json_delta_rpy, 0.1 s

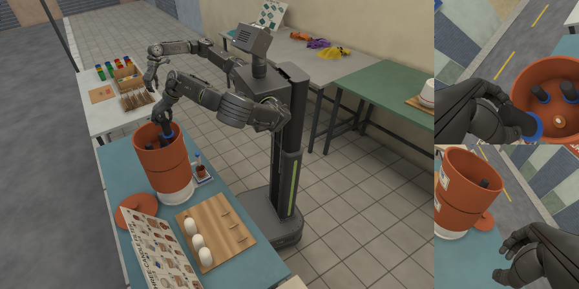R 520 -360 1185, 0 0 -100, 71 71 0, 22, tips 13 22 105, 20 57 105, 5 56 105, -8 34 56, -18 33 50. L 499 64 1247, -1 1 -100, -99 13 1, 29, tips 13 -19 104, 20 -60 105, 5 -61 105, -9 -36 47, -18 -35 43. Base. Camera 456 964 1858, -13 -74 -66, -96 27 -11

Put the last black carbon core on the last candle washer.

{"right": {"grip": 0.28}, "left": {"position": {"x": 4.3, "y": -9.5, "z": -12.4}, "rotation": {"roll": 0.0, "pitch": -0.2, "yaw": 1.5}, "grip": 0.17}}
